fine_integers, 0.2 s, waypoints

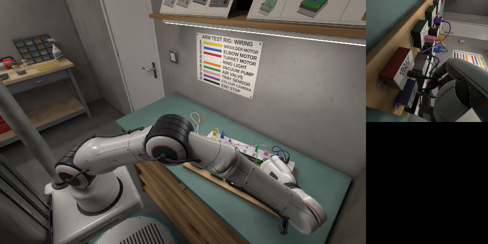R 731 -310 75, 86 12 -50, -12 99 3, 0, tips 27 56 154, 28 81 156, 9 64 89, -14 61 79, -31 60 72. Base. Camera 162 -526 731, 39 70 -60, 85 -53 -7
73087,-31024,7543,-1148,20901,1032,0,2668,5646,15367,2757,8129,15601,922,6436,8905,-1446,6116,7908,-3130,5967,7174,0,0,0

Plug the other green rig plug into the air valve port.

72991,-30958,7511,-1156,20911,1046,0,2826,7536,14274,2988,6152,14432,924,6437,8896,-1480,6161,7879,-3068,5960,7170,6,-13,0
